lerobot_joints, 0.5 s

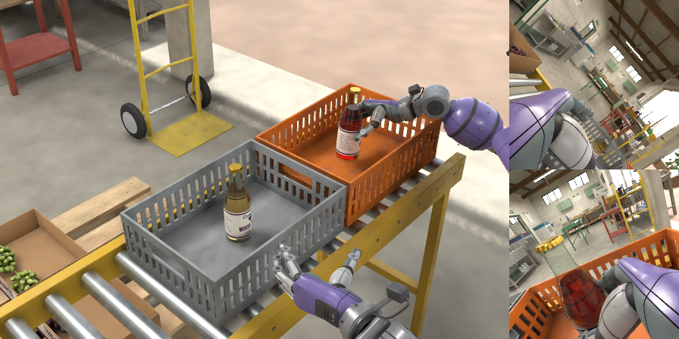R joints 3 45 62 116 -117 52 -111, 444 -545 119, 77 38 -51, 44 -90 1, 54, tips 14 13 124, 20 81 125, 4 82 126, -13 80 122. L joints 80 16 2 103 77 -75 58, 593 73 268, -11 -99 -9, -99 11 1, 96, tips 15 12 123, 21 -106 124, 4 -106 125, -13 -107 122. Torso joints 228. Camera 687 777 930, 1 -82 -57, -100 1 -3
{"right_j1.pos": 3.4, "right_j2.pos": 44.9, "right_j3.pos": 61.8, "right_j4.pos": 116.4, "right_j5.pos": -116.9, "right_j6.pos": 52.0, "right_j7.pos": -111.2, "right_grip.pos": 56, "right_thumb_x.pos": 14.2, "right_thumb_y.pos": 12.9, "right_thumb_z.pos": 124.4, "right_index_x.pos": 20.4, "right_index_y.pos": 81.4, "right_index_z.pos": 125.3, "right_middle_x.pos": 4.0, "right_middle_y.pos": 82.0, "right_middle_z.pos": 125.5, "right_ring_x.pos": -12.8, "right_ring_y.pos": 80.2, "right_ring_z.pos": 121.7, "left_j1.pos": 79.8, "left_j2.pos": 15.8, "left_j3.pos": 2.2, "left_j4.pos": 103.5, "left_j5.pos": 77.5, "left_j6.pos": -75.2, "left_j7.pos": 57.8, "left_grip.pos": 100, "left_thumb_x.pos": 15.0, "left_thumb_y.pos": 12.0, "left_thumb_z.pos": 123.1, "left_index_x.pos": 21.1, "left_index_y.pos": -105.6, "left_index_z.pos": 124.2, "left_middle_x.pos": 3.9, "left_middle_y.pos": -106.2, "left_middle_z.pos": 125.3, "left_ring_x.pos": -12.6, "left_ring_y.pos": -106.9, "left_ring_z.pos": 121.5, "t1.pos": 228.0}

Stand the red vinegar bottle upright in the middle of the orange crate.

{"right_j1.pos": 2.8, "right_j2.pos": 44.0, "right_j3.pos": 59.5, "right_j4.pos": 115.6, "right_j5.pos": -118.2, "right_j6.pos": 50.4, "right_j7.pos": -112.3, "right_grip.pos": 40, "right_thumb_x.pos": 18.6, "right_thumb_y.pos": 50.9, "right_thumb_z.pos": 114.3, "right_index_x.pos": 20.7, "right_index_y.pos": 58.7, "right_index_z.pos": 121.4, "right_middle_x.pos": 4.3, "right_middle_y.pos": 69.2, "right_middle_z.pos": 122.9, "right_ring_x.pos": -12.1, "right_ring_y.pos": 75.2, "right_ring_z.pos": 121.1, "left_j1.pos": 79.8, "left_j2.pos": 15.8, "left_j3.pos": 2.2, "left_j4.pos": 103.5, "left_j5.pos": 77.5, "left_j6.pos": -75.2, "left_j7.pos": 57.8, "left_grip.pos": 100, "left_thumb_x.pos": 15.0, "left_thumb_y.pos": 12.0, "left_thumb_z.pos": 123.1, "left_index_x.pos": 21.1, "left_index_y.pos": -105.6, "left_index_z.pos": 124.2, "left_middle_x.pos": 3.9, "left_middle_y.pos": -106.2, "left_middle_z.pos": 125.3, "left_ring_x.pos": -12.6, "left_ring_y.pos": -106.9, "left_ring_z.pos": 121.5, "t1.pos": 228.1}
